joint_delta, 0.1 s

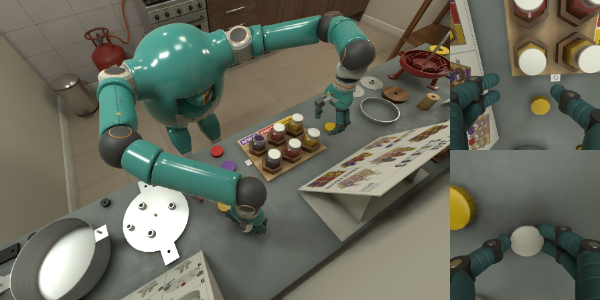R joints 127 39 -98 63 110 -79 6, 630 -73 825, -1 0 -100, 75 66 -1, 32, tips 0 -24 145, 12 24 146, -12 26 146. L joints 105 87 -57 103 101 -100 37, 509 322 934, 3 -1 -100, -99 11 -3, 61, tips 0 40 145, 12 -38 146, -12 -39 146. Torso joints 351. Base. Camera 767 -181 1464, -53 24 -82, 49 87 -6

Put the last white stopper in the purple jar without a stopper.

R532509509560506487491485t500511497i500491498m500489498 L506475495453478494504501t500500500i500500500m500500500 B500500500
